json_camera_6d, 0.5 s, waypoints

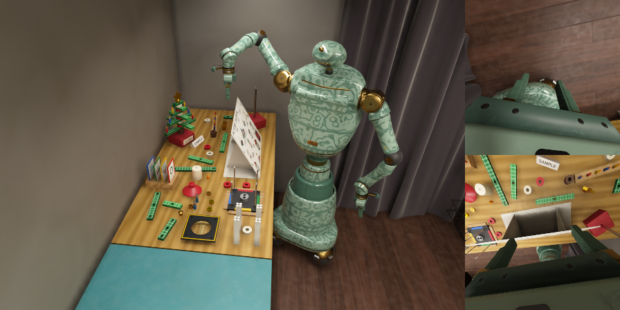R -25 -353 1917, -1 83 55, 3 -55 83, 110. L 797 352 2072, 19 85 50, -51 52 -69, 54. Base. Camera 1954, 0 -83 -56
{"right": {"position": [-0.025, -0.353, 1.917], "rotation": [-1.000, -0.024, 0.018, 0.028, -0.551, 0.834], "gripper": 0.110}, "left": {"position": [0.797, 0.352, 2.072], "rotation": [0.839, 0.129, -0.528, -0.511, 0.518, -0.686], "gripper": 0.054}, "base": [0.000, 0.000, 0.000]}

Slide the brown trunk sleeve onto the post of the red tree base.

{"right": {"position": [-0.087, -0.372, 2.005], "rotation": [-0.922, -0.332, 0.199, 0.355, -0.517, 0.779], "gripper": 0.055}, "left": {"position": [0.797, 0.352, 2.072], "rotation": [0.839, 0.129, -0.529, -0.511, 0.518, -0.686], "gripper": 0.054}, "base": [0.000, 0.000, 0.000]}
